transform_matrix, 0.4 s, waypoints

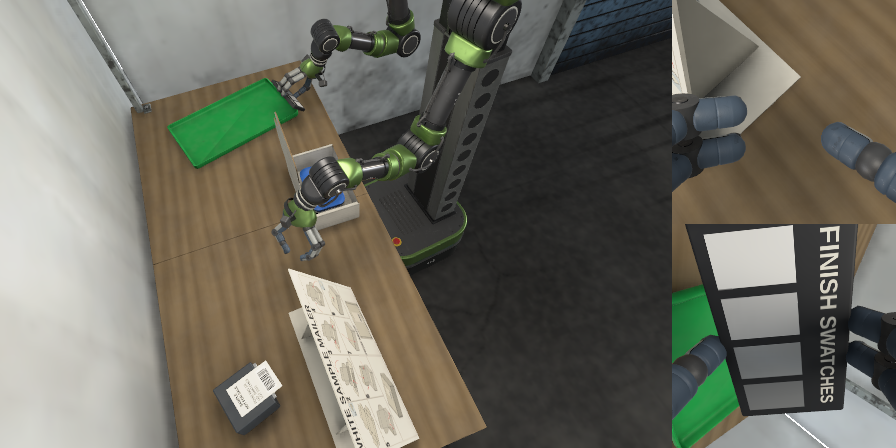R 433 -226 148, 80 -4 -60, 58 31 75, 70, tips 0 -43 145, 12 44 146, -12 44 147. L 668 381 176, 42 51 -75, 61 -77 -18, 40, tips 0 29 130, 12 -28 131, -12 -28 130. Base. Camera 742 870 1114, -19 -48 -86, -90 44 -5
right matrix: -0.160 0.579 0.800 0.433 0.949 0.314 -0.038 -0.226 -0.273 0.753 -0.599 0.148; gripper: 0.070; thumb: 0.000 -0.043 0.145; index: 0.012 0.044 0.146; middle: -0.012 0.044 0.147
left matrix: 0.668 0.613 0.423 0.668 0.382 -0.770 0.512 0.381 0.639 -0.180 -0.748 0.176; gripper: 0.040; thumb: 0.000 0.029 0.130; index: 0.012 -0.028 0.131; middle: -0.012 -0.028 0.130
base: 0.000 0.000 0.000

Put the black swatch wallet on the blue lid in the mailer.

right matrix: -0.721 0.209 0.660 0.419 0.323 0.945 0.053 -0.192 -0.613 0.252 -0.749 0.144; gripper: 0.055; thumb: 0.000 -0.027 0.143; index: 0.012 0.030 0.144; middle: -0.012 0.031 0.146
left matrix: 0.668 0.613 0.423 0.668 0.382 -0.770 0.511 0.381 0.639 -0.180 -0.748 0.176; index: 0.012 -0.027 0.131; middle: -0.012 -0.027 0.131
